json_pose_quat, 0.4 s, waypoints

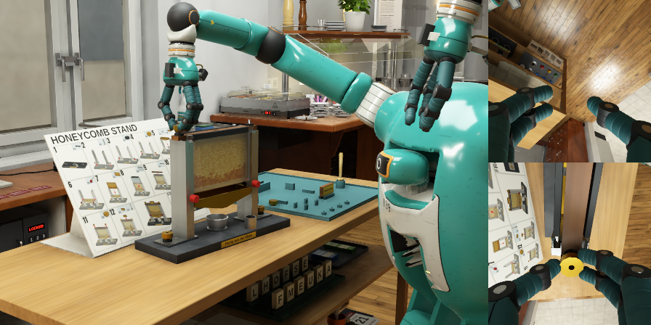R 557 -280 293, 10 9 -99, -50 87 3, 17, tips 0 -17 145, 12 17 146, -12 17 146. L 377 324 365, 26 -10 -96, 44 90 3, 38, tips 0 28 146, 12 -27 146, -12 -27 147. Base. Camera 1004 1061 480, -41 -89 -19, -91 41 0
{"right": {"position": [0.557, -0.280, 0.293], "rotation": [0.059, -0.257, 0.964, 0.033], "gripper": 0.017, "thumb": [0.000, -0.017, 0.145], "index": [0.012, 0.017, 0.146], "middle": [-0.012, 0.017, 0.146]}, "left": {"position": [0.377, 0.324, 0.365], "rotation": [0.137, 0.226, 0.964, -0.018], "gripper": 0.038, "thumb": [0.000, 0.028, 0.146], "index": [0.012, -0.027, 0.146], "middle": [-0.012, -0.027, 0.147]}, "base": [0.000, 0.000, 0.000]}

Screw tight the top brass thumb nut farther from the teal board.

{"right": {"position": [0.555, -0.280, 0.294], "rotation": [0.036, 0.203, 0.977, 0.057], "gripper": 0.003, "thumb": [0.000, -0.015, 0.144], "index": [0.012, 0.016, 0.145], "middle": [-0.012, 0.016, 0.146]}, "left": {"position": [0.376, 0.324, 0.365], "gripper": 0.037}, "base": [-0.001, 0.000, 0.000]}
